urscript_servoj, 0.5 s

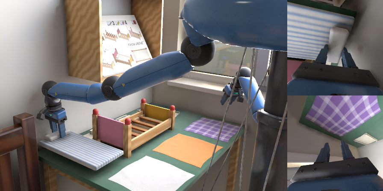R joints 8 -3 135 0 -96 -1, 483 -274 900, 57 -8 -82, 13 99 0, 38. L joints 42 55 33 8 -88 -102, 575 613 818, 10 -11 -99, 86 51 3, 44. Torso joints 600. Base. Camera -739 779 1399, 87 -39 -29, -41 -91 2
servoj([0.1482, -0.0567, 2.3510, 0.0075, -1.6821, -0.0099]) # right
rq_move(153) # right
servoj([0.7280, 0.9608, 0.5774, 0.1470, -1.5389, -1.7745]) # left
rq_move(135) # left
set_torso([0.600])
set_base([0.000, 0.000, 0.0000])

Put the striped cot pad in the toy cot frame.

servoj([0.1487, -0.0583, 2.3486, 0.0081, -1.6782, -0.0100]) # right
servoj([0.7281, 0.9661, 0.5643, 0.1465, -1.5328, -1.7757]) # left
rq_move(161) # left
set_torso([0.607])
